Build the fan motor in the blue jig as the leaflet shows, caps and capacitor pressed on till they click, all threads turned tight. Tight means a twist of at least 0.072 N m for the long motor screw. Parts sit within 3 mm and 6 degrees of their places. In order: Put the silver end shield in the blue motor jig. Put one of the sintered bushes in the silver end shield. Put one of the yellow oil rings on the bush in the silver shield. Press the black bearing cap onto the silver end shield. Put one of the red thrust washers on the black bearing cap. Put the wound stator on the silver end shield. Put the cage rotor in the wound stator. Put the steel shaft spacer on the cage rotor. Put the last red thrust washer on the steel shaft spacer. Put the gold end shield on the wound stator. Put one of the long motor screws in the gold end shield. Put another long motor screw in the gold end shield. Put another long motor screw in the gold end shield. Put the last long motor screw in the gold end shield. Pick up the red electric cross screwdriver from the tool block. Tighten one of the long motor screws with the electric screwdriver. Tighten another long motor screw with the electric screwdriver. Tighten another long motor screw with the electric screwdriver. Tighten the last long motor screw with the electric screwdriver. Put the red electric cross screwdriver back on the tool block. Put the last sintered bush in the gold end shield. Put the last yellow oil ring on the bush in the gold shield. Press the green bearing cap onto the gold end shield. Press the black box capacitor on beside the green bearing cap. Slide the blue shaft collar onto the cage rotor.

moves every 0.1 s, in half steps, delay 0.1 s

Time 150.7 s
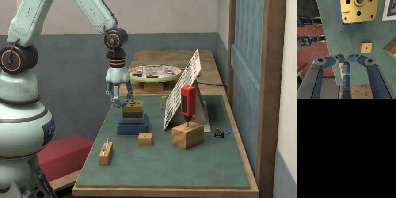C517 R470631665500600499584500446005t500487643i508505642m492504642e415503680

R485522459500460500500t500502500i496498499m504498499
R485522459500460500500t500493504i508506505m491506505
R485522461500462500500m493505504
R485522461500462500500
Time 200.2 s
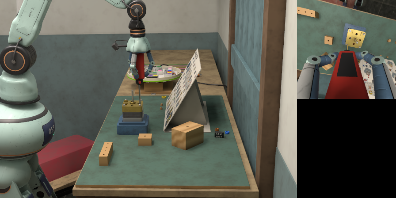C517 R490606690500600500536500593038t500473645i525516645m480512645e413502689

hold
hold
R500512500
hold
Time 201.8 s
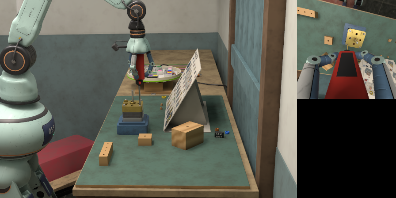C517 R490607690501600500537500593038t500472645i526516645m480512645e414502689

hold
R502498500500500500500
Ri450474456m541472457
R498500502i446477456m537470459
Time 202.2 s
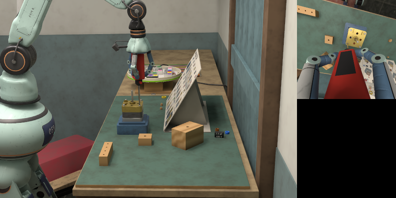C517 R491607690501600499536500593038t500472645i531511645m486515644e413502689

hold
Ri446477455m536470459
R498500502502500502500
R498498500502490500500
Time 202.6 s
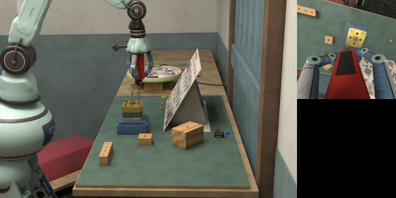C517 R490607690501600499535500594038t500472645i531512645m485515645e413502689

R498498500502480500500i446478455m536469459
R500496500500476500500
R502496500500474500500
R502496500500472500500m539471457
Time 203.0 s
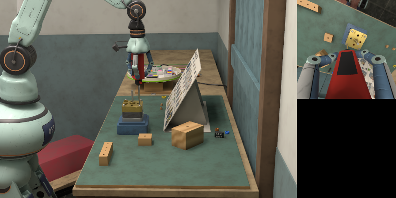C517 R490607691501600500518500598038t500473645i528515646m482513645e413502689

R500494500500476500500
R500492500500486498500
R500492500
Ri452473456m543473456
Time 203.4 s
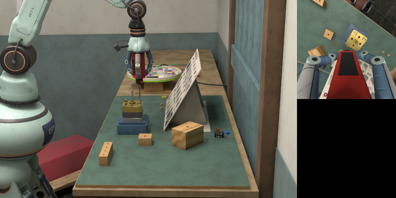C517 R490605690501600500506500600038t500473645i524517646m479511645e413501689

hold
hold
R500488502500506502500i454471457
R499480510500512502500
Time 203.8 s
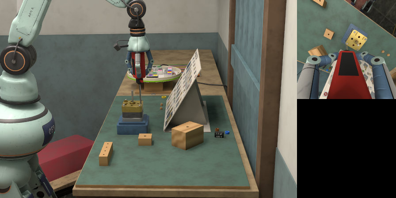C517 R490604691501600500508500600037t500473645i524517645m479510645e413501689

R499484534500522502500
R501494556502528502500
R501500562502528502500
R499500554502524502500
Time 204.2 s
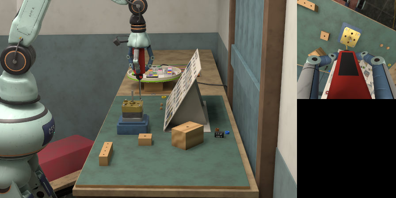C517 R490603701499600500526500597037t500473645i524517646m479510645e413502692

R501498538502516502500
R500498522502510500500i454470457m544475456
hold
R500498502
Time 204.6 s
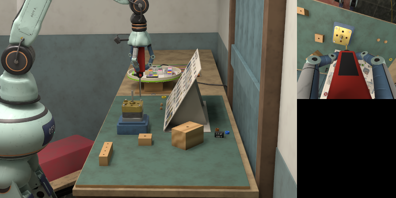C517 R490603706499600501534499594037t500473645i524517646m480511645e414502694

hold
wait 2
R500502500
R502508500i455470456m544475456
R502510500
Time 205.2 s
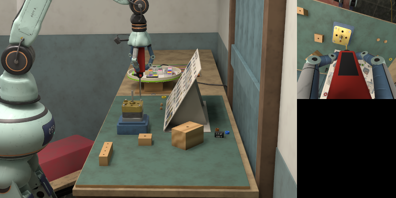C517 R491604706499600501534499594037t500473645i525517646m480511645e414502694

R502512498500502500500
R500512498
R500512500
R498514502
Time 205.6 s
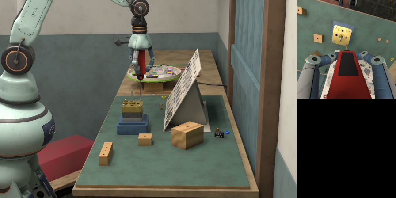C517 R491606706499600502535499594037t500473645i525517645m480511645e415503694

hold
R500512500i455469456m545476456
R500512500
hold
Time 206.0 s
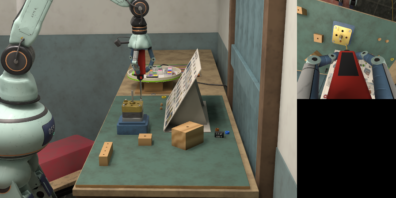C517 R491606706499600501535499594037t500473645i525516645m480511645e415503694

R500512500500502502500
hold
hold
hold
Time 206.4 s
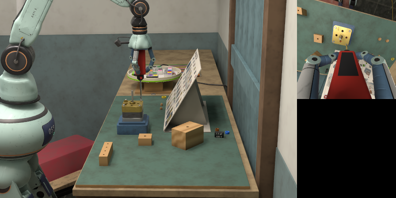C517 R491606706499600501536499593037t500473645i525516645m480511645e415503694

hold
R498512502
hold
hold
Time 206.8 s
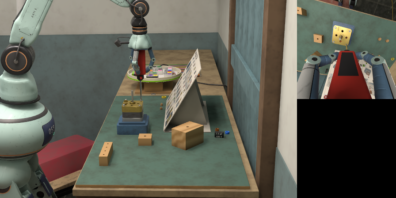C517 R491606706499600501536499593037t500473645i525516645m480511645e415503694

hold
Ri455468456
R498510500
R498512500500502502500
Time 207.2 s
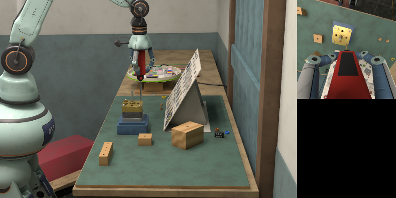C517 R491606706499600501536499593037t500473645i525516646m480511645e415503694

hold
hold
hold
R500512500
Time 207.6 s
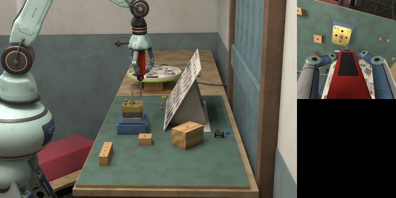C517 R491606706499600501537499593037t500473645i525516645m480511645e415503694

hold
R498512500
R498512500
hold
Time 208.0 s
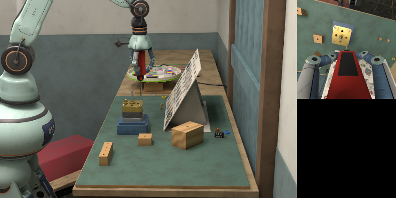C517 R491607706499600501537499593037t500473645i525516645m480511645e416503694

Rt500539475i455467456m545477457
R498512500500502502500
hold
R498512500
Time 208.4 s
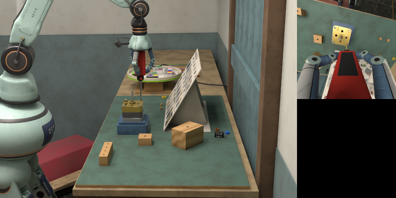C517 R491607706499600501537499593038t500473645i525516646m481512645e416503694

hold
R498512500
hold
hold
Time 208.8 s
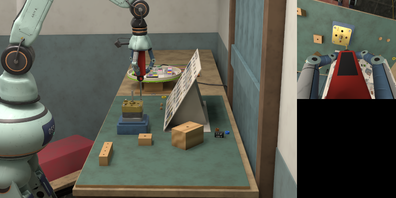C517 R491607706499600501537499593038t500472645i527514646m482513645e416503694

R498514502502502502500
R500498500500500500500i450472455m538472459
R496498502i446476455m533470462
Ri442480456m531469460
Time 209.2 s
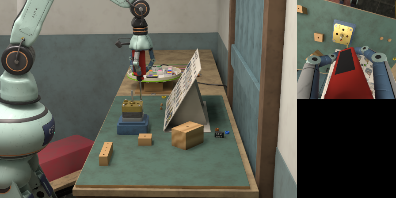C517 R492607706501600500535500594039t500473645i536508645m491517643e415503694

hold
hold
R496498502504492504500
R496498500502480504500
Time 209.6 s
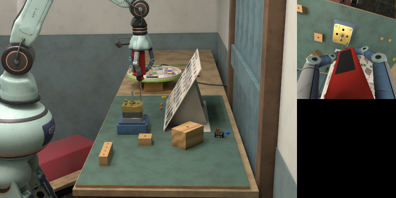C517 R492607706501600500532500595039t500473645i535509646m491516643e415503694

R496498500502474502500
R496496500502470502500
R498496500500470502500
R498498500500470502500i444477455m534470459
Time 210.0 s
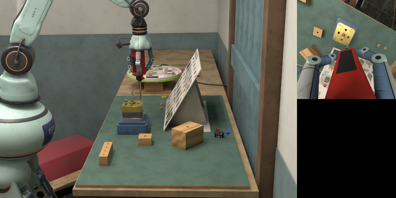C517 R491606706500600500511500599038t500473645i534511646m489516644e415503694

R498498500500470502500
R498496500500472502500
R500494500498484502500
R500494500498494502500
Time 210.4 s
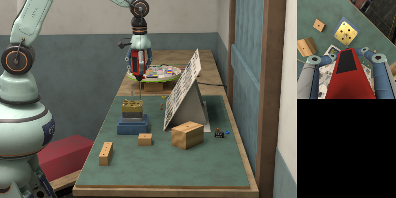C517 R491606706500600500492500600038t500473645i534511646m489516644e415503694

R500496500
hold
hold
R496486500500510500500
R490476501500522502500
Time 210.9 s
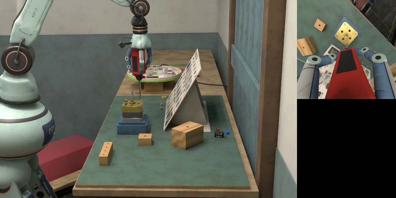C517 R491605706499600500492500600038t500473645i534511646m489516644e415503694

R472480502502530502500
R456492502502536502500i445476455m535471459
R448498502502538502500
R448500502500536502500
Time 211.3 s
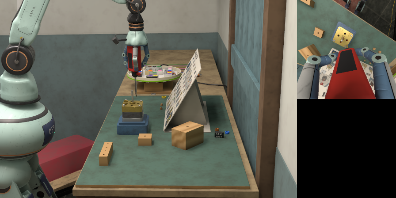C517 R484602707498600501516499599038t500473645i534511646m490516644e408499693

R460500503500528502500
R474500502500518502500
R488500501500508502500
hold
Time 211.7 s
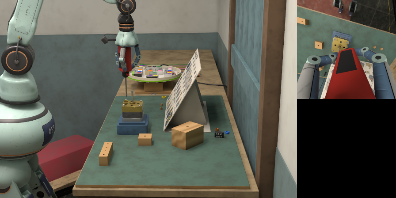C517 R477603707498600501534500594038t500473645i534510646m490516644e403498693

hold
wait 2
R498500500
R496506500
R496512500502502500500
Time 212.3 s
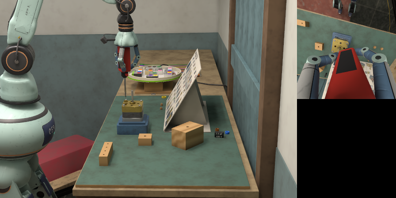C517 R476603707497600501534500594038t500473645i534510646m490516644e403498693

R498512500
R500512500
R500512500
R500514500
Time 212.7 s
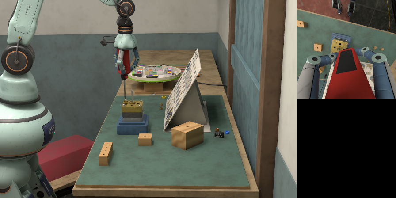C517 R476605707497600502535499594038t500473644i534510646m490516644e404498693

R500512500
hold
R498512498498500502500
hold
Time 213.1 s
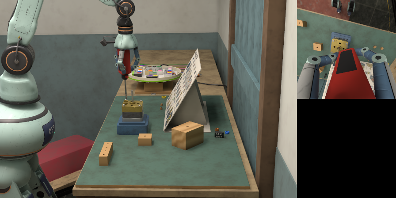C517 R477605707498600502535498594038t500473644i534511646m489516644e404498693

hold
hold
R500510502502502502500
hold
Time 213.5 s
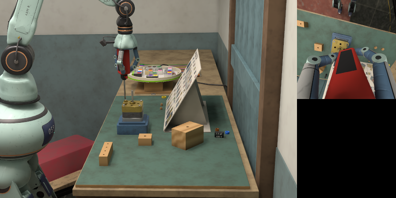C517 R476605707498600502535499594038t500474644i534511646m490517644e404498693

R498510500
R498508502
R498510502
hold
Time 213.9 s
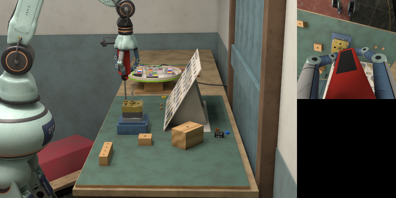C517 R476606707498600502536499593038t500473644i534511646m490516644e404498693

hold
R498512500500502502500
hold
hold
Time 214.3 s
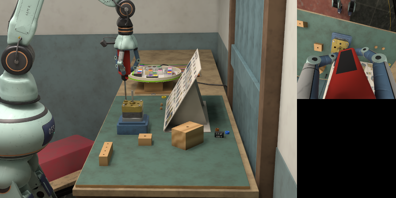C517 R476606707498600501537499593038t500473644i534511646m490516644e405498693

hold
hold
hold
hold
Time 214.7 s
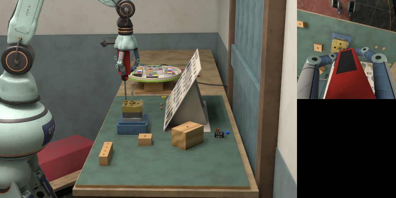C517 R476606707498600501537499593038t500473644i534511646m490516644e405498693

R498512502
hold
R498510500500502502500
hold
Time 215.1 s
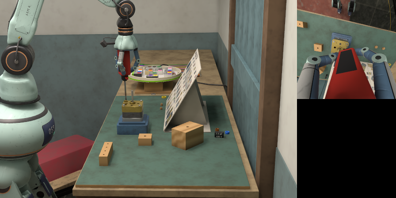C517 R476606707498600501537500593038t500473644i534511646m490516644e405498693

R498512500
hold
hold
hold
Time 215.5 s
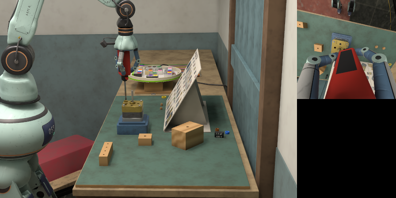C517 R476607707498600501538500593038t500473644i534511646m490516644e405498693

hold
hold
R498510502
R498512502500502502500
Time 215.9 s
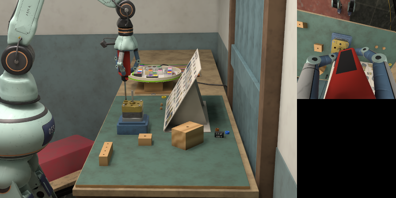C517 R476607707498600501537500593038t500473644i534510646m490516643e405498693

hold
R502498500500500500500
hold
Ri443479456m533469460
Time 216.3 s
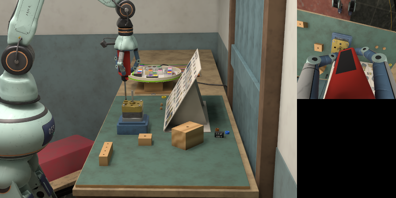C517 R477607707499600500536500593039t500473644i536508646m492517643e405498693

hold
hold
R498498500502490502500m530468461
R498498500502474502500
